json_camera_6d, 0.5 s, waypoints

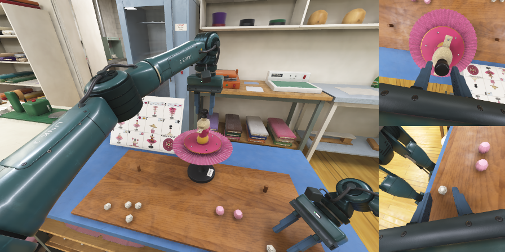R 258 307 407, -73 66 18, -22 -47 86, 42. L 53 -55 537, 1 88 48, -95 -14 28, 38. Base. Camera 527, 0 -87 -49
{"right": {"position": [0.258, 0.307, 0.407], "rotation": [-0.652, -0.585, -0.482, -0.215, -0.467, 0.858], "gripper": 0.042}, "left": {"position": [0.053, -0.055, 0.537], "rotation": [-0.308, 0.456, -0.835, -0.951, -0.136, 0.277], "gripper": 0.038}, "base": [0.000, 0.000, 0.000]}

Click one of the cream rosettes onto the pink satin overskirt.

{"right": {"position": [0.258, 0.307, 0.406], "rotation": [-0.652, -0.585, -0.482, -0.215, -0.467, 0.858], "gripper": 0.042}, "left": {"position": [0.052, -0.055, 0.535], "rotation": [-0.210, 0.469, -0.858, -0.978, -0.088, 0.191], "gripper": 0.038}, "base": [0.000, 0.000, 0.000]}
